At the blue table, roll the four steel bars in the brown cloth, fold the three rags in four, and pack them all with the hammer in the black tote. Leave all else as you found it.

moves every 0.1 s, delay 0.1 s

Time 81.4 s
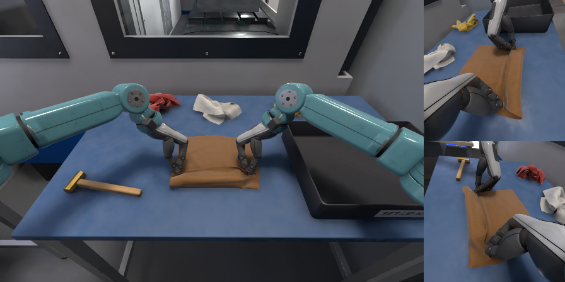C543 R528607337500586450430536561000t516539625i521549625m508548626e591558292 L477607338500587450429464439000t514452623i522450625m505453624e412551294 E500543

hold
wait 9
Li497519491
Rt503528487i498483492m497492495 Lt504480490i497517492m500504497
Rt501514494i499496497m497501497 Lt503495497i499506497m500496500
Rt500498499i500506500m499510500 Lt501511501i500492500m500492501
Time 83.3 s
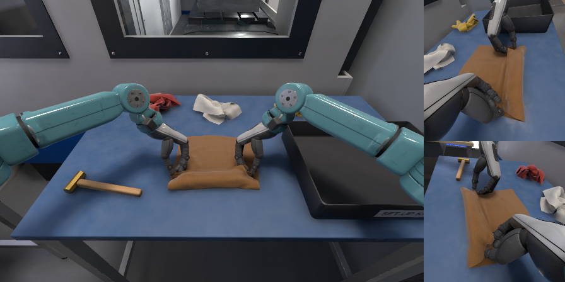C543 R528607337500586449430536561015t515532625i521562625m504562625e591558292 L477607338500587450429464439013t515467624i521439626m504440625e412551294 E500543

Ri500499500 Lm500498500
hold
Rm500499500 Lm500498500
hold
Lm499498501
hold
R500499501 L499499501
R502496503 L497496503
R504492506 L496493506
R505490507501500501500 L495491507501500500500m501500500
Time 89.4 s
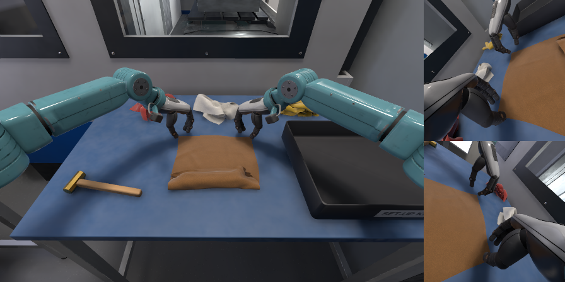C543 R530602370500600500430500572027t515526624i521568625m504568625e588552295 L479602372500600500428500430028t515475624i521432626m504431626e420549297 E500543

R501507502 L501507502
Re500498500 L500504500500500500500
hold
R500500500
hold
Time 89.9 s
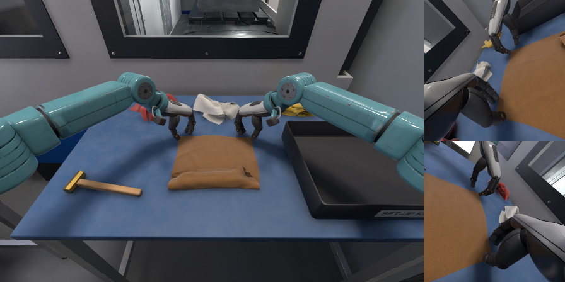C543 R531604371500600500430500571027t515526624i521568625m504568625e587552295 L479604372500600499429500430028t515475624i521432626m504431626e421550297 E500543

hold
hold
R500504499 L500504500
R500508499 L501508500
R500511499 L501510500e502501500
R500510499 L501509500
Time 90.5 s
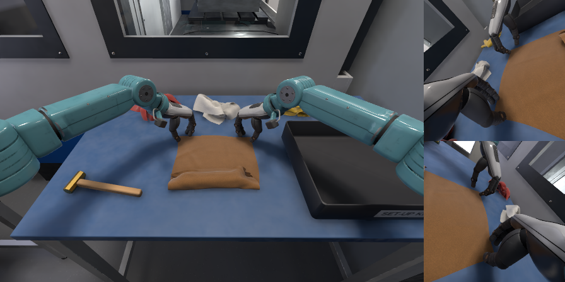C543 R531607371500600500430500571027t515526624i521568625m504568625e587554295 L479607372500600500429500430028t515475624i521432626m504431626e421551297 E500543

R500506499 L500506500
hold
R500500500
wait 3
R500501500 L500501500
R500503500 L500502500
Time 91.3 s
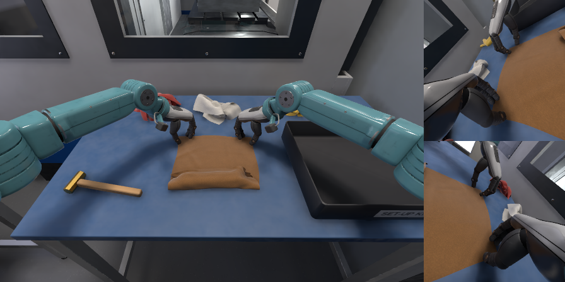C543 R531609370500600500430500571027t515526624i521568625m504568625e587555295 L479609372500600500429500430028t515475624i521432626m504431626e422552297 E500543

R500503500 L500503500
R500503500 L500503500
Rm500501500
L500503499500500501500
Rt500500501
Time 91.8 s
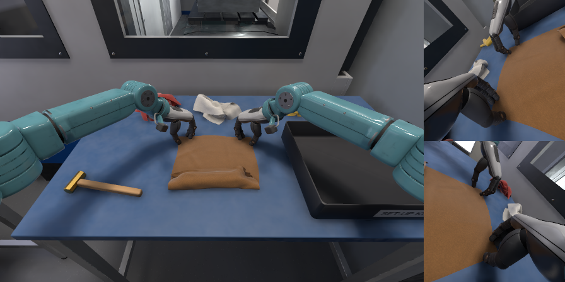C543 R531609371500600500430500571028t515525624i521568625m504568625e587555295 L479609372500600500429500430028t515475624i521432625m504432625e422552298 E500543

hold
Li500499500m499500500
Rt500502500i500497500m500498500 Lt500497500i500503500m500503500
R500503500t500506500i500495500m500495500 Lt500495500i500505500m500505500
Ri500495500 L500504500t500495500m500505500
R500504500t500506500i500495500m500495500 Lt500495500i500505500m500505500
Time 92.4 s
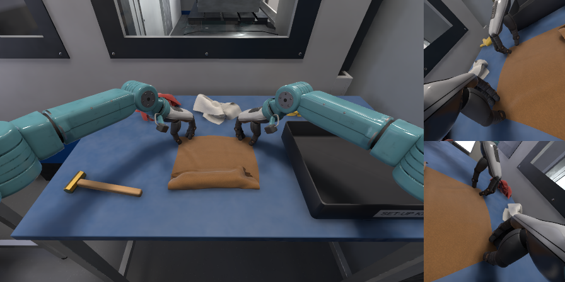C543 R531609371500600500430500571020t515529625i521564625m504565625e587555295 L479609372500600500429500430020t515471625i521436625m504436625e422552298 E500543

Rt500506500i500495500m500495500 Lt500495500i500505500m500505500
Rt500506500i500495500m500495500 L499504500t500495500i500505500m500505500
Rt500506500i500494500m500495500 Lt500495500i500505500m500505500
Rt500506500i500494500m500495500 Lt500494500i500505500m500505500
Rt501507499i500494500m500495500 Lt500494500i500506500m500505500
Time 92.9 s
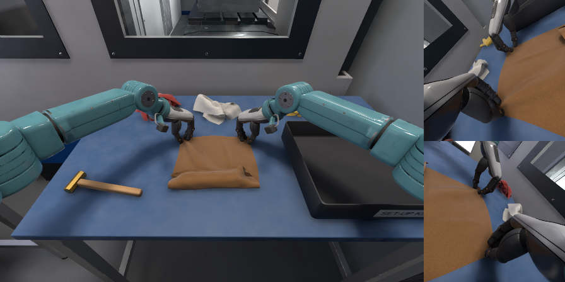C543 R531609371500600500430500571006t515536625i521556626m504557625e587555295 L479609372500600500429500430008t515466625i521443626m504443625e422552298 E500543

R500504501t501507499i500494500m500495500 Lt500493500i500506500m500505500
Rt500507499i500494499m500495500 Lt500493499i500506499m500505499
Rt500505500i500493498m500495500 L500504500t500491499i500507499m500506500
Rt500505500m500495500 L500503500t500492499m500505500
R501504500t500506500m500495500 Lt500492499m500504500
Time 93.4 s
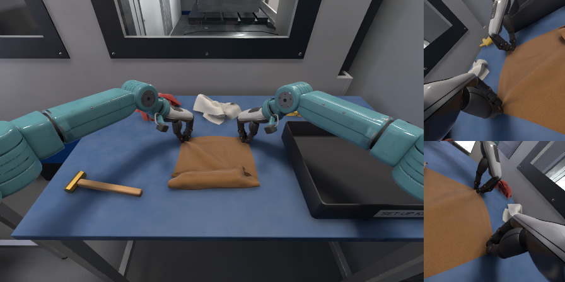C543 R530609371500600500430500571000t515542625i522551626m504550626e587555295 L479609372500600500429500430000t515461626i521449626m504451626e422552298 E500543

Rt501507497i499495498m500498498 L500504501t501490497i499506498m500502499
Rt502520492i498485494m501493496 Lt502478492i498514495m501505497
Rt504531486i497478490m501490495 Lt504468485i497521491m501508495
Rt504532485i495477489m501489495 Lt504469484i498521490m501509495
Ri494482490 Lm500508495
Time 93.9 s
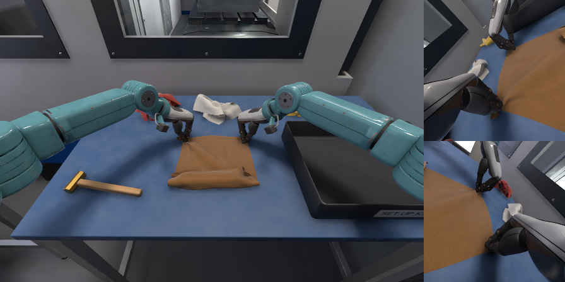C543 R530609371500600500430500571000t513549623i522546624m503546624e587555295 L479609372500600500429500430000t514454624i521453624m504453625e422552298 E500543

Ri496482490 Lt505471486i497518491m501509495
R501504500
hold
hold
L499504501
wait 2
R500505500t505526487
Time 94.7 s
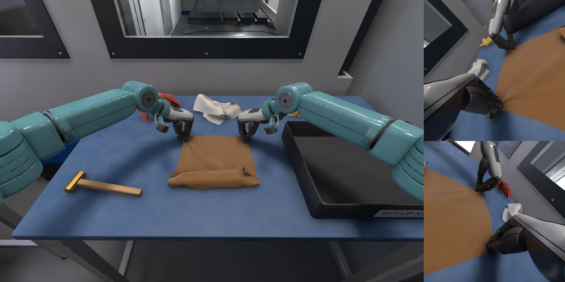C543 R531609371500600500430500571000t514550623i522546624m504546624e587555295 L479609372500600500429500430000t512452623i522454624m503454624e422552298 E500543

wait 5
R500499498500500499500 L499498499501500500500
R500493496501500499500 L499492496502499500500
R500484493503500500500 L499483493504499499500
R500477490504500500500 L500477489505500499500
R500476487505500500500 L500476486505500500500
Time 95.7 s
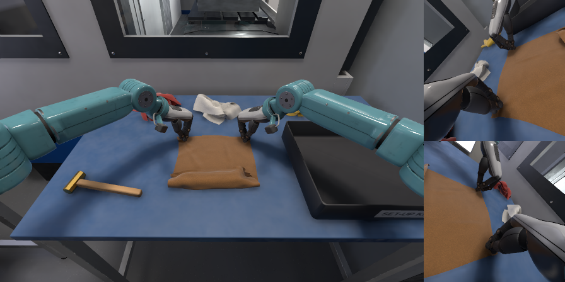C543 R531605369501600503430498571000t514550623i522546624m504546625e592553293 L479604370500600504429503429000t513452623i522453624m503454624e415549296 E500543

R499477486505500500500 L500478485504500500500
R499478485504500500500t501494501i499504501m500504500 L499478484504500500500t502504501i499497501m501495501
R500479484504500500500 L499479484504500500500t502505501i499496501
R500483486503499500500 L499483487503500500500
R500488490502499500500t503505497i498493497m500498499 L500488490502500500500t502500500i499504499m501499501e491491496
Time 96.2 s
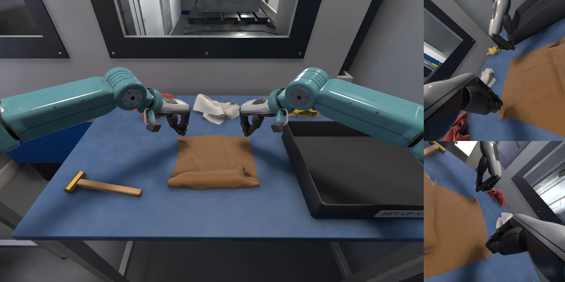C543 R530593361501599512430492571000t514549623i522550625m504549624e600548289 L478593362500599513429509430000t513453623i522448626m504452624e406544292 E500543

R499494495t502504498i499493498m500499500 L500494495t502494497i499508497m500501500
Rt501499499i500497499m499501501 Lt502498498i500505498m500499500
Rt501495500i501501500m499502501 Lt501504500i500501500m499497501
Rt500493501i501503501m499503502 L500500500t501503500i500501500
Rt500495500i501504501 Lt501501500
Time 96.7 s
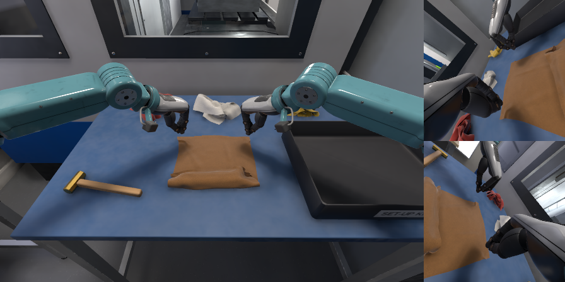C543 R530590359501599513429491570000t513547622i522548625m503548624e601548289 L478590360500599514429510430000t514454622i522448626m504452624e405542292 E500543

Rt500497500i501503501
Rt499497500 Lt500501500
R500501501i501502501m499504502 Li500501499m499497501
hold
hold
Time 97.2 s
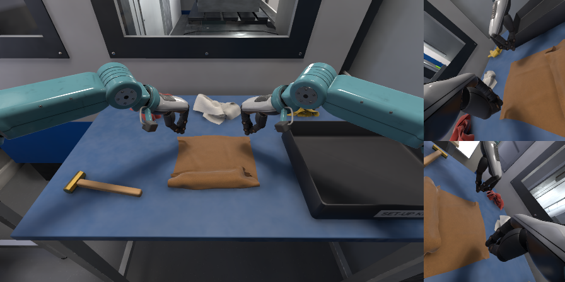C543 R530591359501599513429491570000t513546621i524551626m502550625e601548289 L478590360500599514429510430000t513455622i522450625m503450625e405542292 E500543

Lt501500499i501499500
Lt501500499
R500500501500502500500t499497501i500502501m500502501 L500501501500499500500t501502500i502495502m500498501
R500501502500504501500t499488502i501510502m499509501 L500502502500497500500t501511501i502487503m499491501
R500503503499506501500t499478502i500519502m499516502e498497501 L500503502499494499500t501520501i502478502m499485501
R500504504498508501500t500478501i501520501m500517500 L500504503498492499500t501521501i500482501m500484500
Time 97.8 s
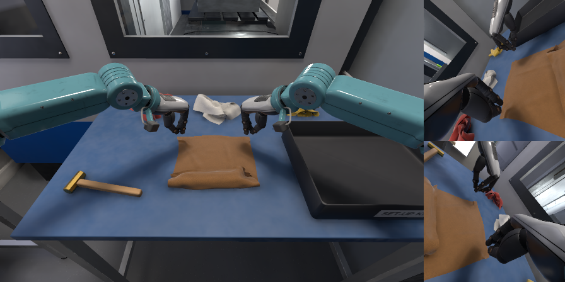C543 R530591360500599512433491574009t512535623i524557628m501560627e601548289 L478591361500599513433510427010t513466623i524442628m502441626e405543292 E500543

R499504505498511500500t501486500i500516499m501513499 L500505505498489499500i499485499m501487500
R499506506498514501500t501494500i499510498m502507498 L499507507498486499500t501506500m502493499
R500507507498516501500t502499501i498503498m501503499 L499507507497484499500t501501500i499496499
R500507507498516501500m501500499 L500507507497484499500i499499499
R499507507497516501500 L500506507497484499500
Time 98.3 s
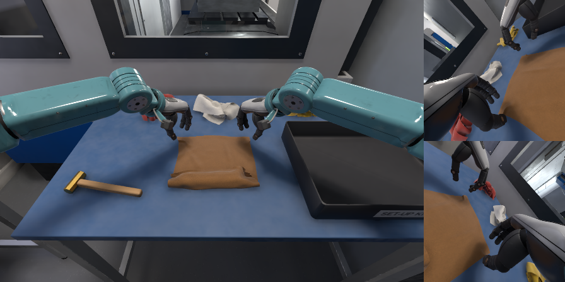C543 R530594363501600508454493588036t513521624i522573626m503572626e597549291 L478594364499600508453507412037t514479623i523427626m503428625e409544294 E500543

R500507508497517501500 L499507507498484499500t500499501i499500500
R499507508498516501500 L499507507498484499500i499501500
R499506508498516501500t501501500i499499499m501500500 L500507506497484499500t501498501
R500507507498515501500 L500507506497485500500t501499500i499501499
R500508506498514501500 L500509506498487500500
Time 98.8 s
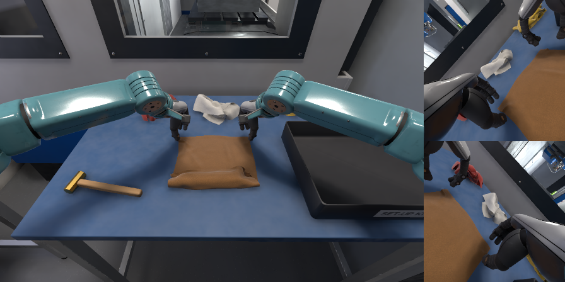C543 R530598367501600503482497598035t514522624i521571625m504572625e590550294 L478598367500600502481502402035t515478624i521428626m503428625e416546296 E500543

R500510505498512501500 L499510506499488500500e511501504
R499511505499510500500e490501504 L499511504499490499500
R500511504499508500500 L500510503499492499500
R500510503500505500500 L500511502499495500500
R500509501500503500500 L500509502500497500500
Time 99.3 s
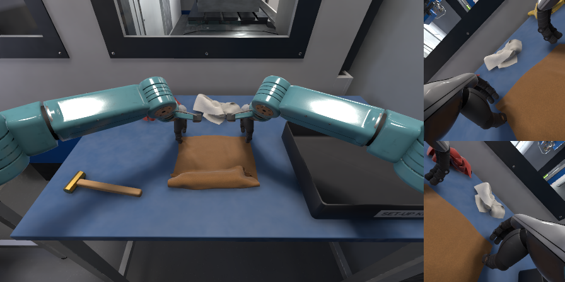C543 R530603369500600500499500600034t515522624i521571625m504572625e585552296 L478603369500600500497500400035t515478624i521429625m503428625e420548298 E500543

R500507500500502500500 L501507501500498500500
R500504500 L500505501
R500502501
hold
R500500500
